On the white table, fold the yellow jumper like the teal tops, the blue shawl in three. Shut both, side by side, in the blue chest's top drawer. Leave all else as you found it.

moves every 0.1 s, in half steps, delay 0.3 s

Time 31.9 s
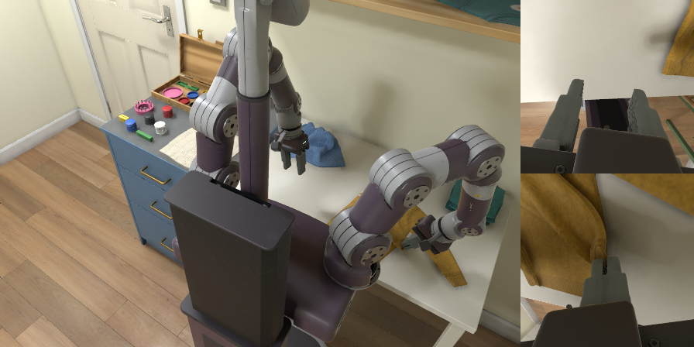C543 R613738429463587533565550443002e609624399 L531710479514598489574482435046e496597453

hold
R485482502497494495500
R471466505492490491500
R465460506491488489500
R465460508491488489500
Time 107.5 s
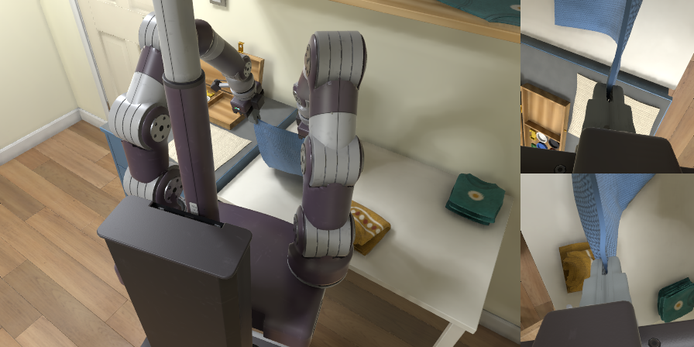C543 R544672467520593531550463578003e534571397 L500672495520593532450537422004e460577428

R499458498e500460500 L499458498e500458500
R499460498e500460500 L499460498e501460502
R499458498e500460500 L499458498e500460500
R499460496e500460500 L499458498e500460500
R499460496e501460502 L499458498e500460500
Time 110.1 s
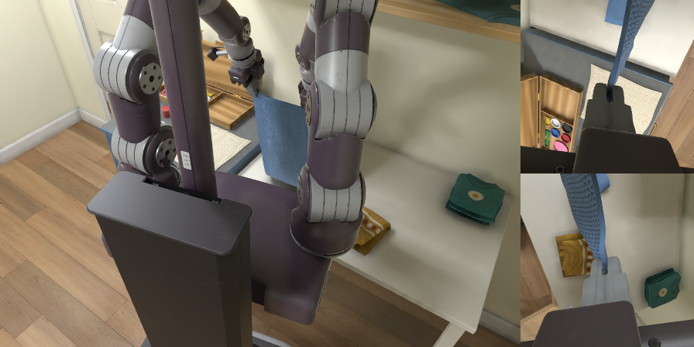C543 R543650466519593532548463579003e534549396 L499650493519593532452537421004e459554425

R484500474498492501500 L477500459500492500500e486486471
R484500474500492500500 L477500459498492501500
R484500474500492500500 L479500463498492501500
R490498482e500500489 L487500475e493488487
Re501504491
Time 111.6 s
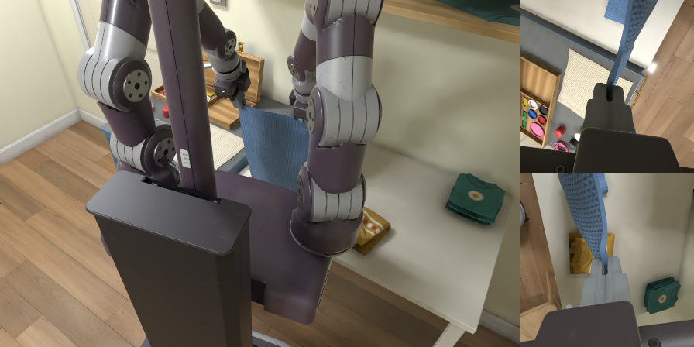C543 R537648456516593534540463584003e533544388 L490648478516593534460537416004e454546415

R499444498e502452493 L499442498e496452495
R499450498e501454497 L499450498e499454498
R502454499e500454500 L499454498e500454500
R502456499e500456500 L499456498e501456502
R500458500e501456502 L502458499e501456502
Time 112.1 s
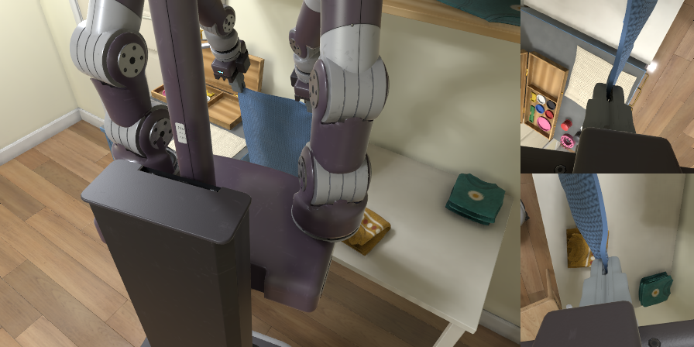C543 R537634456516593534540463584003e533531387 L490634478516593534460537416004e453533414

R499468498e499460509 L499470498e505460509
R499482498e498474507 L499484498e505476507
hold
hold
hold
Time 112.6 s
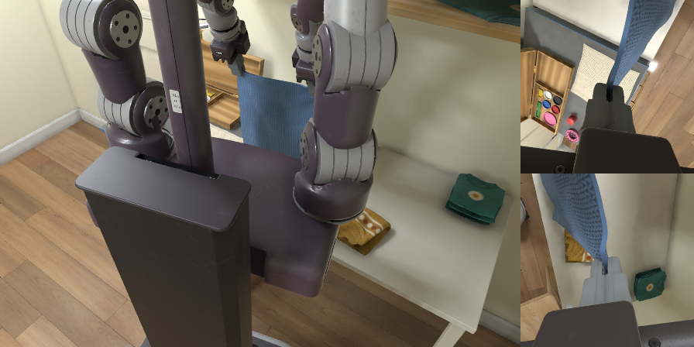C543 R537624456516593534540463584003e533520388 L490624478516593534460537416004e454522416

hold
hold
hold
hold
hold
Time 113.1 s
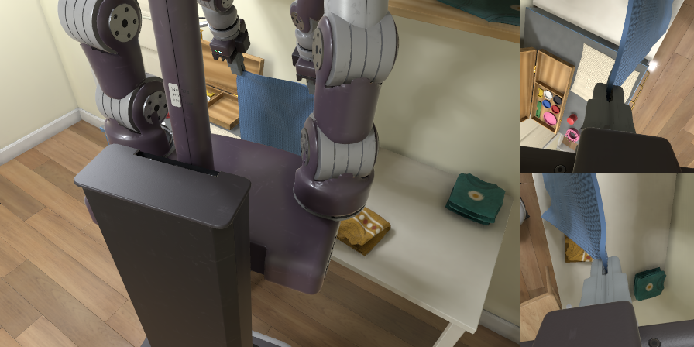C543 R537624456516593534540463584003e533520388 L490624478516593534460537416004e454523415

hold
hold
hold
hold
hold
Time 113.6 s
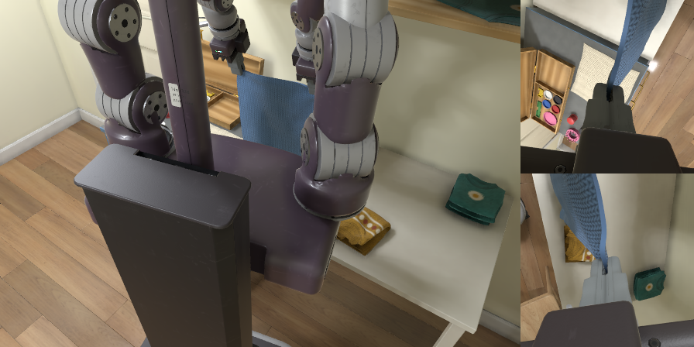C543 R537624456516593534540463584003e533520388 L490624478516593534460537416004e454523415

hold
hold
hold
hold
hold
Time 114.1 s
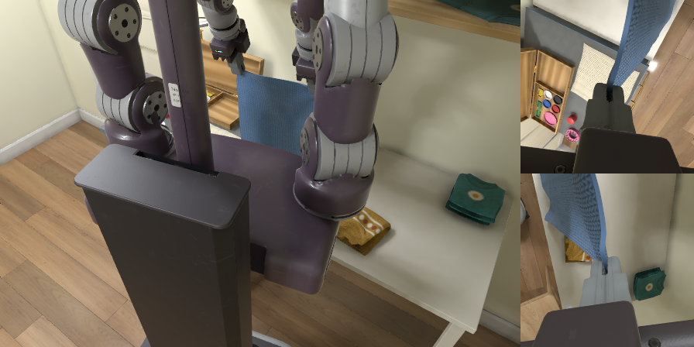C543 R537624456516593534540463584003e533520388 L490624478516593534460537416004e454523415

hold
hold
hold
hold
hold
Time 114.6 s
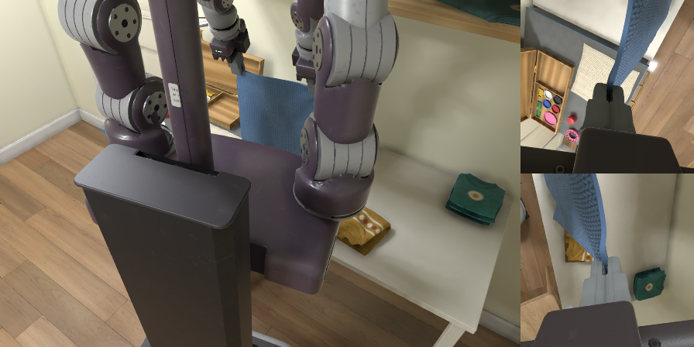C543 R537624456516593534540463584003e533520388 L490624478516593534460537416004e454523415

hold
hold
hold
hold
hold
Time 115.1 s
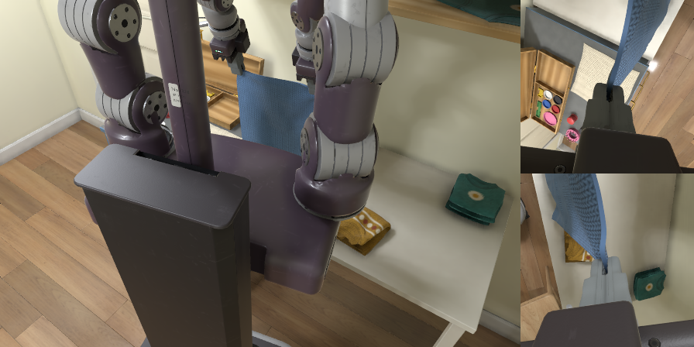C543 R537624456516593534540463584003e533520388 L490624478516593534460537416004e454523415

hold
hold
hold
hold
hold
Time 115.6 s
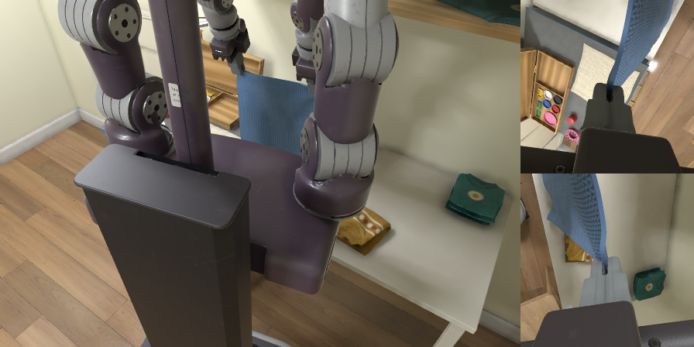C543 R537624456516593534540463584003e533520388 L490624478516593534460537416004e454523415

hold
hold
hold
hold
hold
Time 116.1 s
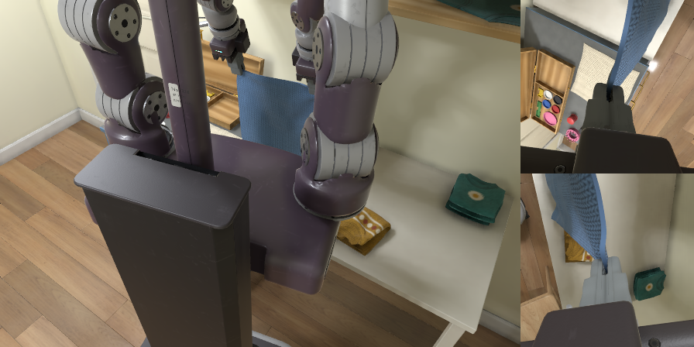C543 R537624456516593534540463584003e533520388 L490624478516593534460537416004e454523415

hold
hold
hold
hold
hold
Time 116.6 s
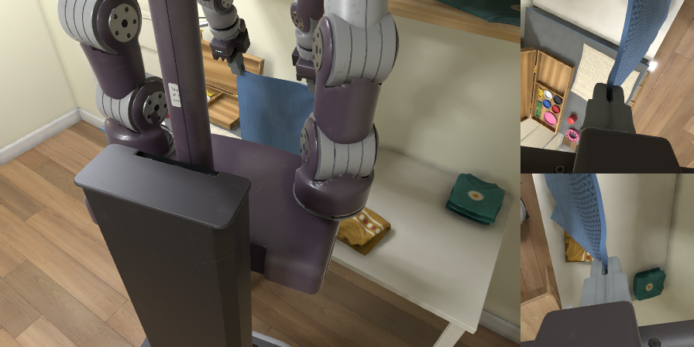C543 R537624456516593534540463584003e533520388 L490624478516593534460537416004e454523415

hold
hold
hold
hold
hold
hold
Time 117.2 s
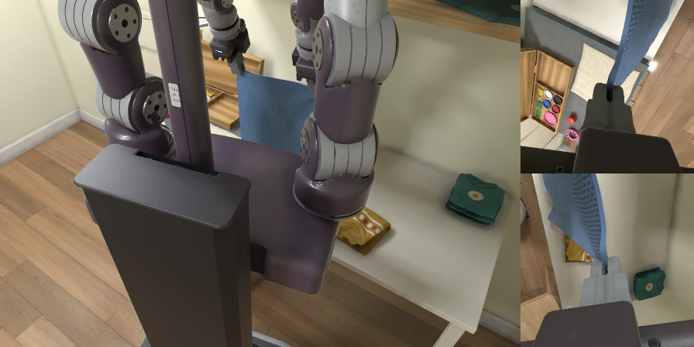C543 R537624456516593534540463584003e533520388 L490624478516593534460537416004e454523415

hold
hold
hold
hold
R501512502 L500512500
